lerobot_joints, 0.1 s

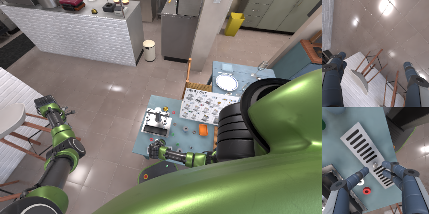R joints -50 -19 89 -36 -82 -68, 265 -92 830, -3 5 -100, -60 80 5, 29, tips 0 -23 145, 12 23 147, -12 23 146. L joints 18 36 57 -13 -103 -16, 688 443 1044, 45 16 -88, -89 4 -45, 126, tips 0 75 145, 12 -74 147, -12 -74 147. Torso joints 830. Base. Head -23 60. Camera 95 -26 1819, 46 -20 -87, -40 -92 0
{"right_j1.pos": -49.9, "right_j2.pos": -18.5, "right_j3.pos": 89.5, "right_j4.pos": -36.4, "right_j5.pos": -81.9, "right_j6.pos": -68.0, "right_grip.pos": 23, "right_thumb_x.pos": 0.0, "right_thumb_y.pos": -23.1, "right_thumb_z.pos": 145.2, "right_index_x.pos": 11.5, "right_index_y.pos": 23.0, "right_index_z.pos": 146.7, "right_middle_x.pos": -11.5, "right_middle_y.pos": 23.0, "right_middle_z.pos": 146.3, "left_j1.pos": 17.8, "left_j2.pos": 36.4, "left_j3.pos": 56.7, "left_j4.pos": -12.6, "left_j5.pos": -102.9, "left_j6.pos": -16.2, "left_grip.pos": 100, "left_thumb_x.pos": 0.0, "left_thumb_y.pos": 75.2, "left_thumb_z.pos": 145.4, "left_index_x.pos": 11.5, "left_index_y.pos": -74.1, "left_index_z.pos": 146.5, "left_middle_x.pos": -11.5, "left_middle_y.pos": -74.1, "left_middle_z.pos": 146.5, "t1.pos": 830.2, "forward.pos": 0.0, "left.pos": 0.0, "turn_left.pos": 0.0, "pan.pos": -23.5, "tilt.pos": 60.0}

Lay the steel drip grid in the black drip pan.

{"right_j1.pos": -50.0, "right_j2.pos": -17.8, "right_j3.pos": 86.8, "right_j4.pos": -36.5, "right_j5.pos": -80.4, "right_j6.pos": -66.7, "right_grip.pos": 18, "right_thumb_x.pos": 0.0, "right_thumb_y.pos": -18.1, "right_thumb_z.pos": 144.2, "right_index_x.pos": 11.5, "right_index_y.pos": 19.0, "right_index_z.pos": 145.7, "right_middle_x.pos": -11.5, "right_middle_y.pos": 19.1, "right_middle_z.pos": 145.3, "left_j1.pos": 17.8, "left_j2.pos": 36.4, "left_j3.pos": 56.7, "left_j4.pos": -12.6, "left_j5.pos": -102.9, "left_j6.pos": -16.2, "left_grip.pos": 100, "left_thumb_x.pos": 0.0, "left_thumb_y.pos": 75.2, "left_thumb_z.pos": 145.4, "left_index_x.pos": 11.5, "left_index_y.pos": -74.1, "left_index_z.pos": 146.5, "left_middle_x.pos": -11.5, "left_middle_y.pos": -74.1, "left_middle_z.pos": 146.5, "t1.pos": 830.2, "forward.pos": -0.2, "left.pos": 0.0, "turn_left.pos": 0.0, "pan.pos": -23.5, "tilt.pos": 60.0}
